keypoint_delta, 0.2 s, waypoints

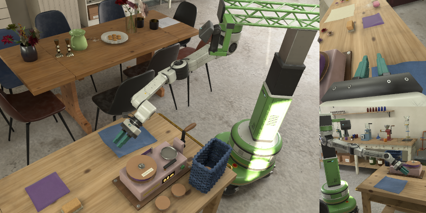R -158 1009 945, -63 57 -52, -63 0 77, 26. Camera 1966, 3 63 78, 100 -5 0

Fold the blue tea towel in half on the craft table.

R499537500502503499501503499
